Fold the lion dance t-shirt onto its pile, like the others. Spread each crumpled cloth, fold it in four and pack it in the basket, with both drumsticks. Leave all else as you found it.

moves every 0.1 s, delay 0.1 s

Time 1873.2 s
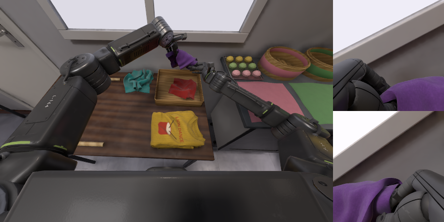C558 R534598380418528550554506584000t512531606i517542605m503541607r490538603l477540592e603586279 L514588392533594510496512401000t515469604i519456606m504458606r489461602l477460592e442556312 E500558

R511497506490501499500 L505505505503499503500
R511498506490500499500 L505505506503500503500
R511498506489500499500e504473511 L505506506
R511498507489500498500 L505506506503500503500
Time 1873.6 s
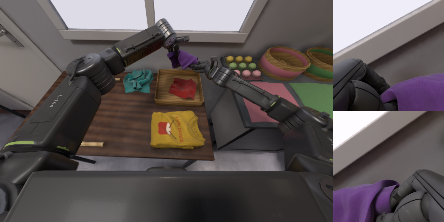C558 R537598382419533548554514583000t512531606i517542605m503541607r490538603l477540591e605580282 L515590394529595513496515401000t515469604i519456606m504457606r489461602l477460592e446557312 E500558

R511497507489501498500 L505507506503499502500
R510497507489501497500 L505507506503499503500
R509498506489501498500 L505508506503499502500
R508499506489501498500 L505508506503499502500
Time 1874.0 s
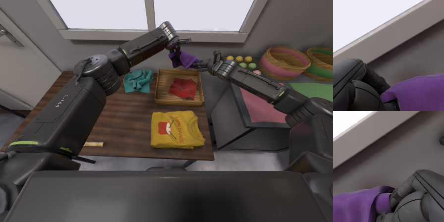C558 R541598385420540544555523580000t512531606i517542605m503541607r490538603l477540591e606572284 L517592396527595515496517402000t515469604i519456606m504457606r489461602l477460592e450557312 E500558

R508500505489501498500 L505508505503500502500
R508500505489502497500 L505508505503499502500
R507499505490502497500 L505507505503500502500
R506500505491503497500 L504508505503499502500
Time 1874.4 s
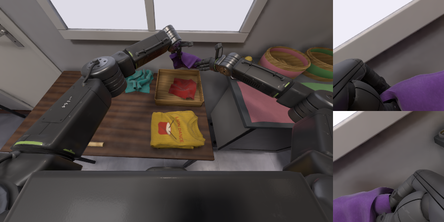C558 R543598387421546540557531576000t512531606i517542605m503541607r490538603l477540591e605567287 L519595398525595518496520402000t515469604i519456606m504457606r489461602l477460592e455558311 E500558

R505501505491503497500 L504508505
R504501504492503498500e493490509 L503508504503499501500
R504501503492502498500e493490509 L503507503
R504501503493502498500e493492508 L502506503502500501500
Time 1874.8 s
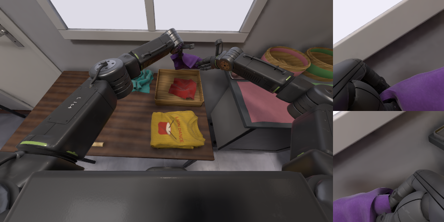C558 R545599388423552538560536572000t512531606i517542605m503541607r490538603l477540591e603564289 L520597400523595520496522402000t515469604i519456606m504457606r489461602l477460592e459559310 E500558

R503501502493502498500 L502506503502500501500
R502501502494502498500 L502505502502500501500
R501501501495502498500 L501505501
R500500501
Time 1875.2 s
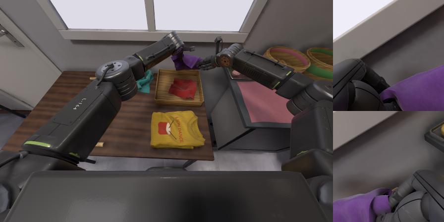C558 R546600389425556535562540568000t512531606i517542605m503541607r490538603l477540592e602562291 L521600402522595522496524403000t515469604i519456606m504457606r489461602l477460592e463560309 E500558

R500500500
hold
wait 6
R496502499500501499500 L496501497
R493506500499501499500 L493505498
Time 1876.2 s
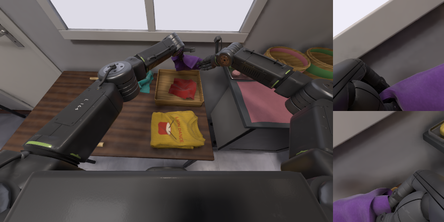C558 R547601390426557535563541566000t512531606i517542605m503541607r490538603l477540591e601562292 L521600402522595523496524403000t515469604i519456606m504457606r489461602l477460592e465560309 E500558

R489511501498502499500 L490509498
R487514501498502499500 L488512499
R486516501498503498500 L487514499
R486518500498503498500 L487516498
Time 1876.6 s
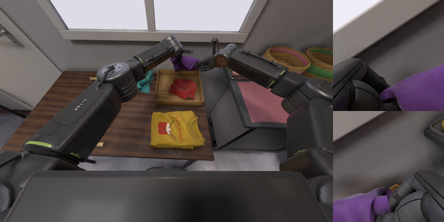C558 R545603390427558535564541565000t512531606i517542605m503541607r490538603l477540591e599563293 L520603403522595523496524403000t515469604i519456606m504457606r489461602l477460592e463562309 E500558

R486518499497504497500 L487518498
R488518499497504497500 L488519498
R489517497496505497500 L489521498
R492517496496506497500 L491522497
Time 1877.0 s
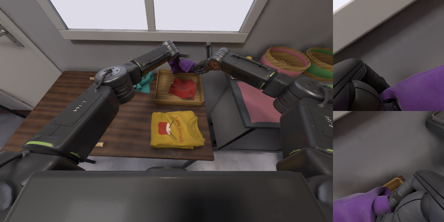C558 R541608391429560536567542562000t512531606i517542605m503541607r490538603l477540591e595565296 L517607403522595523496524403000t515469604i519456606m504457606r489461602l477460592e460565309 E500558

R493516493496507497500 L492523495
R495515492496507497500 L493524493499500500500
R496513490496507497500 L494523491
R496511488496506497500 L496521489498500500500e496508499
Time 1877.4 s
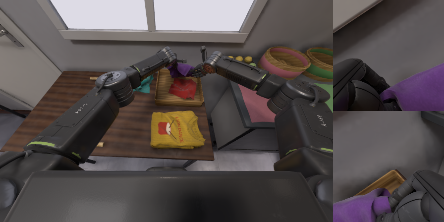C558 R539615389434565538572542555000t512531606i517542605m503541607r490538603l477540591e593567297 L514615402522595523496524403000t515469604i519456606m504457606r489461602l477460592e459568309 E500558

R497510486496506497500 L498518486498500500500
R498508485496506498500e499500501 L499515484497500500500
R498507485496506498500 L498513483497500500500
R498505485497505498500 L498511482496500499500
